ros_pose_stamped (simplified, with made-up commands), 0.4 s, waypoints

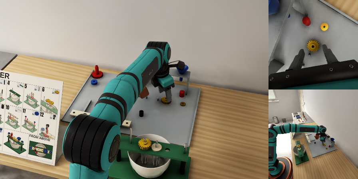R 844 -42 910, 15 -14 -98, -70 -72 0, 56. Base. Camera -219 -282 1801, 74 26 -62, 33 -94 0
pose: {position: {x: 0.8435, y: -0.0415, z: 0.9104}, orientation: {x: 0.921, y: -0.375, z: 0.097, w: 0.037}}
gripper: {position: 0.0557}
base: {forward: 0.0000, left: 0.0000, turn_left: 0.000}

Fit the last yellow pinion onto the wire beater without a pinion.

pose: {position: {x: 0.8484, y: -0.0463, z: 0.8807}, orientation: {x: 0.922, y: -0.374, z: 0.097, w: 0.039}}
base: {forward: 0.0000, left: 0.0002, turn_left: 0.000}
